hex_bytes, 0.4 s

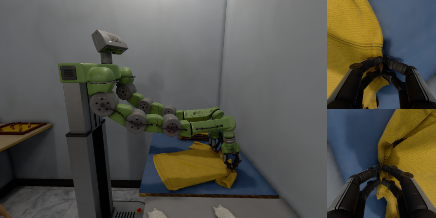R 381 537 827, 17 98 -1, -98 17 11, 0, tips 18 -7 147, 18 8 147, -18 5 147, -18 -8 148. L 356 540 1026, 8 100 0, 92 -7 37, 0, tips 19 8 144, 18 -4 144, -18 -8 146, -18 8 146. Base. Camera 563, 0 24 97, 100 1 0

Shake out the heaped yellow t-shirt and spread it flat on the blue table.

800800800800800800FFF8008008008008008008008008008008008007F885E8137BD7E58019AD8028638048007728088007727FF80088D800800800800
